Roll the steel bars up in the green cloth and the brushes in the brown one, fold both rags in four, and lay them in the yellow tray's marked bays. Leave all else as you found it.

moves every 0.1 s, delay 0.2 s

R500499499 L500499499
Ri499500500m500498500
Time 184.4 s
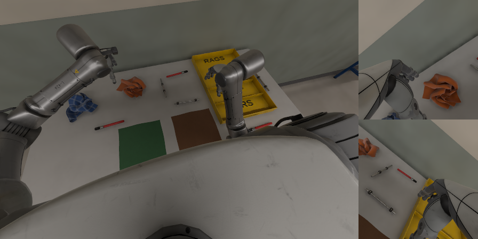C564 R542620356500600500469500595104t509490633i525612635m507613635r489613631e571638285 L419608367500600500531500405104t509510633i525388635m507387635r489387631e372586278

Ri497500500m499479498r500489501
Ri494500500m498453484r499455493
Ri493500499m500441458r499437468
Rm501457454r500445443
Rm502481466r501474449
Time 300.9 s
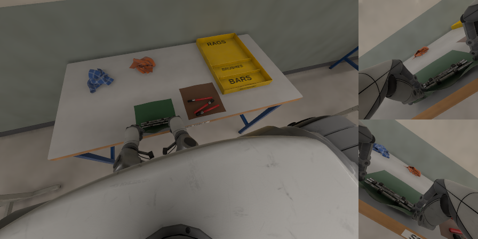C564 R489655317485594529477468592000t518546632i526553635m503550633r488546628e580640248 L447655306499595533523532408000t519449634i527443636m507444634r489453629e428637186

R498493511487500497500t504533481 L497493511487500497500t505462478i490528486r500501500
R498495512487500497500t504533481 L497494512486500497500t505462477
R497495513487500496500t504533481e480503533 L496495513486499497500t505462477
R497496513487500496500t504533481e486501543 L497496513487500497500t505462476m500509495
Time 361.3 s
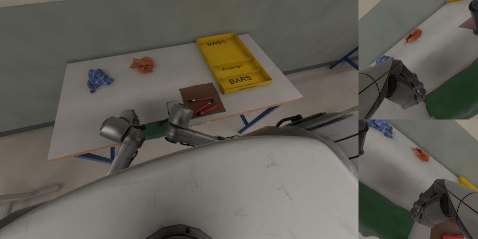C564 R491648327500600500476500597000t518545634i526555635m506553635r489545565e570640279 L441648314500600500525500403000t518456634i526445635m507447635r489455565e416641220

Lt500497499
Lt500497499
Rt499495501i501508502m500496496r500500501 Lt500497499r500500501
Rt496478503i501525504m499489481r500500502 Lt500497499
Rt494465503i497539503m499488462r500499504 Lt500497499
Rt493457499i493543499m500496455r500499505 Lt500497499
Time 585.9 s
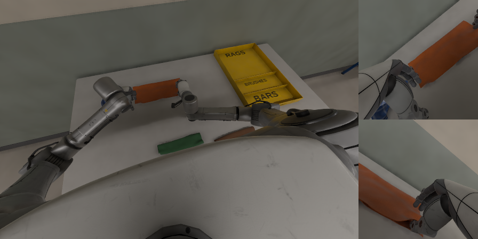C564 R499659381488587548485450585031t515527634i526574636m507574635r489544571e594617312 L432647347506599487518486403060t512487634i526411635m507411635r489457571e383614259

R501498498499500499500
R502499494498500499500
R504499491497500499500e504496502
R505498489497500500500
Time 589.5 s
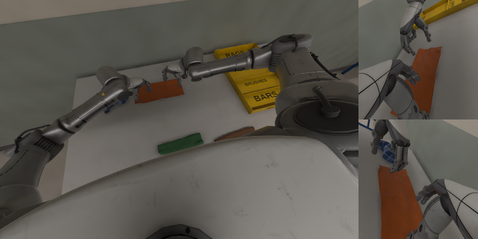C565 R487644387493600503409493542075t511505634i526597636m507597635r489544571e591565346 L448644360500600498439498421074t511494634i526404635m507404635r489457571e379601272

R481501509500485498500 L513501508501516499500
R479504510500484498500 L515504508501517499500
R477505510500484498500 L516506508501517499500
R475506508500484498500 L517508507501517499500
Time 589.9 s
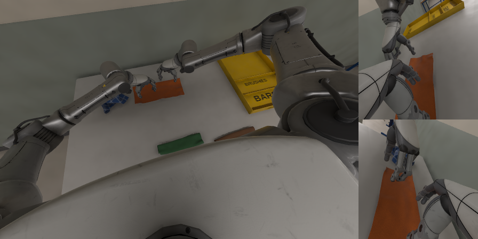C565 R479645392495600501402495520075t511505634i526597636m507597635r489544571e575552354 L453645364500600500422500438074t511494634i526404635m507404635r489457571e381597279

R474507505500483498500 L518508507501516499500
R476509504500483498500 L519508507501517500500
R477509505500484499500 L518509507500516500500
R478511504500485499500 L516510507500514499500
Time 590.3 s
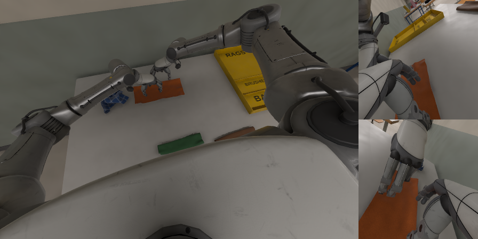C565 R469648396497600500400497496075t511505634i526597636m507597635r489544571e560559355 L461649368501600501409501459074t511494634i526404635m507404635r489457571e388594287

R482512503500488499500 L513512505500512499500
R488514501500492499500 L508514503500508500500
R494514500501496500500 L504514501500504500500
R498512499 L502511499
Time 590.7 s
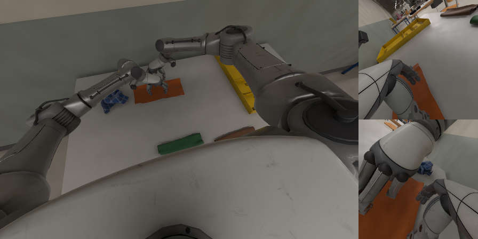C565 R461654397498600499402498479075t511505634i526597636m507597635r489544571e547569353 L466654370502600500403502476074t511494634i526404635m507404635r489457571e396594293

R500507499 L501508498
hold
hold
R501499499
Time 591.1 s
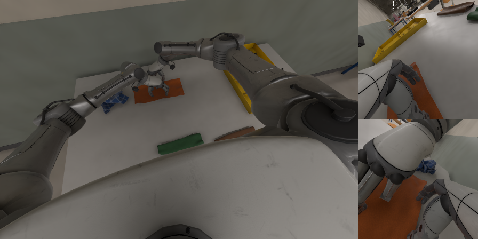C565 R461658398498600499403498478075t511505634i526597636m507597635r489544571e544572352 L467658370502600500403502477074t511494634i526404635m507404635r489457571e397595293

hold
R500500499 L500500499
R500502498 L500503499
R500505498500500499500 L500505499500500501500
R501506498 L500506499
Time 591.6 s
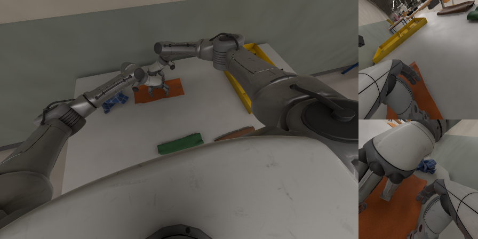C565 R461659398498600500403498478075t511505634i526597636m507597635r489544571e544573352 L467659371502600500403502477074t511494634i526404635m507404635r489457571e398596293

R500506498e489504497 L501506499
R501504499t500498500 L501505499
R500501499t500503500i500498500m500497500r500500499 L500502499
Rt500509500i500496500m500495500r500500497
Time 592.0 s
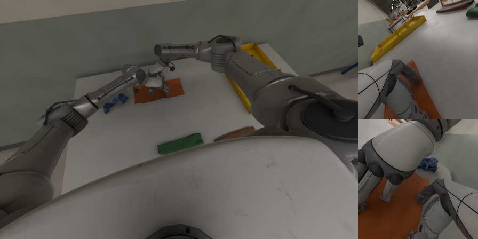C565 R461662398499600499403499478076t511505634i526597636m507597635r489544571e542574351 L467662371501600500403501477074t511494634i526404635m507404635r489457571e399597293

R500500498t500515499i499493500m500493499
Rt500511500m500494500r500500497
Rt500507500i500495500m500495500r500500497
Rt500503500i500495500m500495500r500500497 Lt500501499
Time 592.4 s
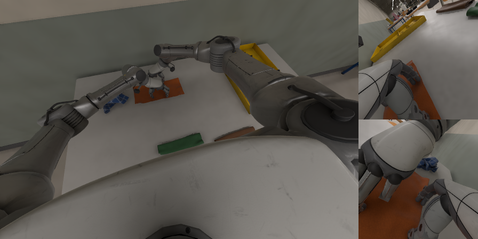C565 R461662398499600500403499478059t513515634i525591636m507590635r489544568e541574351 L467662371501600500403501477074t511494634i526404635m507404635r489457571e399597293

Rt500506499i500494499m500495499r500500497 Lt500499500i500503500m500502500
Rt500512498i500492499m500492499r500501497 Lt501495500i500507500m500506500
Rt501516498i500490499m500491499r500501497 Lt501491500i500510500m500509500
Rt501515497i500491499m500491499r500501497 Lt502489500i500511500m500512500
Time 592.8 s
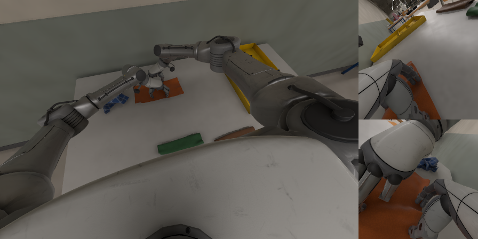C565 R461662398499600500403499478047t514520634i525584635m507583634r489544564e541574351 L467662371501600500403501477072t511494634i526406635m507405635r489457571e399597293

Rt500512498i500492499m500492499 Lt502489500i500511500m500512500
Rt500509498i500493499m500492499r500501498 Lt502490500i500512500m500512500
Rt499506499i500494499 Lt502490500i500506500m500505500
Rt499505499i500494500m500495500r500501499 Lt501492500i500505500m500505500
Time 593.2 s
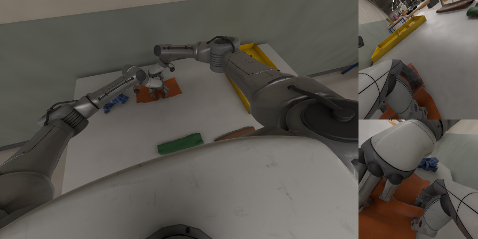C565 R461662398499600499403499478021t516536631i525574634m507572633r489545561e541574351 L467662371501600500403501477046t513482634i526419635m507419635r489457571e399597293

Rt499503500m500496500 Lt500501500i500501500m500501500
Rt499500501m500498501 Lt500495499i499506499m500506499r500500498
Rt498497502 Lt501488498i499509499m499509498r500500497
Rt498495502i500500501m500500501 Lt501484496i499510498m499509497r500500497
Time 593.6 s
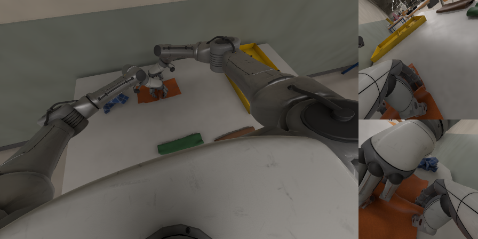C565 R461662398499600499403499478011t517540631i525568634m507567633r489546560e541574351 L467662371501600500403501477037t514477634i526423635m507424635r489457571e399597293

Rm500500501r500500501 Lt501487497i500508499m500507498r500500497
Rt499496501r500499503 Lt500494499m500505500r500500497
Rr500499504 Lt499502501m500501501r500500497
Rr500499504 Lt498505502i500500501r500500497
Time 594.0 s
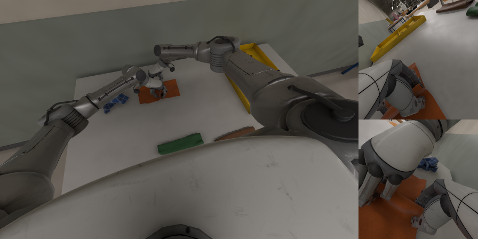C565 R461662398499600499403499478016t516536633i525568635m507567634r489546562e541574351 L467662371501600500403501477011t517462631i525434634m507434633r489457567e399597293

Rt499498501r500499504 Lt498505502m500500501r500499497
Lt499504502m500500501
Rt499498501r500499503 L500500499i500500501r500498500
Lr500499502
